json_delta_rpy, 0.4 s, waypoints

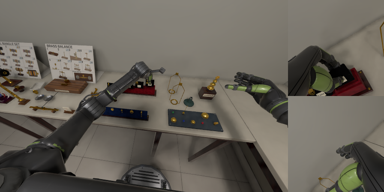R 452 -323 310, 68 70 -20, 72 -70 0, 96, tips 15 -12 123, 21 106 124, 4 106 125, -13 107 122, -28 104 102. L 653 24 115, 14 -14 -98, -99 -1 -14, 6, tips 15 -34 124, 23 -55 125, 6 -55 125, -10 -42 57, -22 -41 51. Base. Camera 102 7 552, 68 8 -73, 11 -99 0

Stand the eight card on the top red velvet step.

{"right": {"position": {"x": 0.0, "y": -0.2, "z": -0.1}, "rotation": {"roll": 0.1, "pitch": 0.0, "yaw": 0.0}, "thumb": {"thumb_x": 0.0, "thumb_y": 0.1, "thumb_z": 0.0}}, "left": {"position": {"x": 1.7, "y": -0.7, "z": -0.8}, "rotation": {"roll": 0.5, "pitch": 0.6, "yaw": -0.6}, "grip": 0.00, "thumb": {"thumb_x": 1.1, "thumb_y": -11.9, "thumb_z": -4.0}, "index": {"index_x": -0.4, "index_y": 5.1, "index_z": -1.7}, "middle": {"middle_x": -0.7, "middle_y": 5.0, "middle_z": -3.0}, "ring": {"ring_x": -0.4, "ring_y": -0.3, "ring_z": -0.1}, "little": {"little_x": 0.3, "little_y": -0.1, "little_z": -0.5}}}
